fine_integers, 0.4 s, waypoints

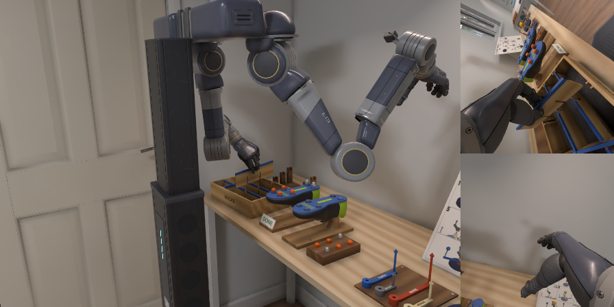R 521 -266 514, 23 54 -81, 97 -7 23, 96, tips 15 -12 123, 21 106 124, 4 106 125, -13 107 122, -28 104 102. L 334 360 160, 43 8 -90, -17 98 0, 0, tips 15 -38 124, 24 -53 126, 6 -53 125, -10 -43 56, -22 -42 51. Base. Camera -432 -1042 664, 41 87 -26, 90 -44 -4
52104,-26569,51398,-19729,-19744,-8388,9600,1494,-1202,12307,2112,10563,12425,394,10632,12533,-1255,10667,12163,-2815,10435,10223,33384,36004,15972,-2337,26829,535,37,1496,-3782,12412,2359,-5302,12560,580,-5336,12496,-1006,-4324,5565,-2183,-4154,5058,0,0,0

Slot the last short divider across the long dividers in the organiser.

52056,-26651,51398,-19729,-19751,-8401,9600,1492,-1200,12307,2112,10562,12425,393,10631,12533,-1256,10666,12164,-2815,10434,10224,32769,35950,15572,-1968,26852,459,0,1609,-5018,12015,2198,-4610,12300,545,-4715,12199,-1039,-4268,5583,-2128,-4115,5084,-37,11,2
